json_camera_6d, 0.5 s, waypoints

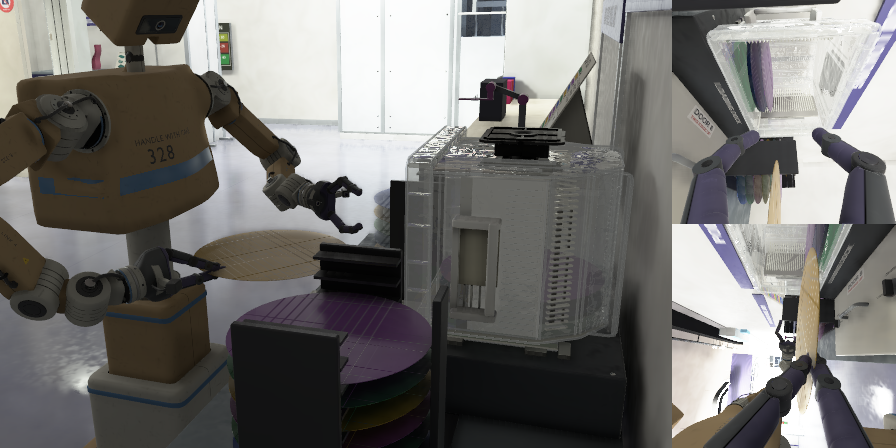R -221 55 1210, 72 -27 64, 7 94 32, 0, tips 0 25 142, 0 36 158. L 46 -31 1491, 65 21 -73, -2 -96 -29, 61, tips 0 41 146, 0 -37 147. Base. Camera 1455, -2 -96 -29
{"right": {"position": [-0.221, 0.055, 1.210], "rotation": [0.688, 0.192, -0.699, 0.065, 0.944, 0.324], "gripper": 0.000, "thumb": [0.000, 0.025, 0.142], "index": [0.000, 0.036, 0.158]}, "left": {"position": [0.046, -0.031, 1.491], "rotation": [0.762, -0.199, 0.617, -0.015, -0.957, -0.289], "gripper": 0.061, "thumb": [0.000, 0.041, 0.146], "index": [0.000, -0.037, 0.147]}, "base": [0.000, 0.000, 0.000]}

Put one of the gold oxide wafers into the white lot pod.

{"right": {"position": [-0.063, 0.070, 1.312], "rotation": [0.415, 0.251, -0.875, 0.074, 0.949, 0.307], "gripper": 0.000, "thumb": [0.000, 0.061, 0.101], "index": [0.000, -0.026, 0.139]}, "left": {"position": [0.033, -0.080, 1.683], "rotation": [0.691, -0.221, 0.688, -0.019, -0.957, -0.288], "gripper": 0.054, "thumb": [0.000, 0.035, 0.146], "index": [0.000, -0.035, 0.147]}, "base": [0.000, 0.000, 0.000]}
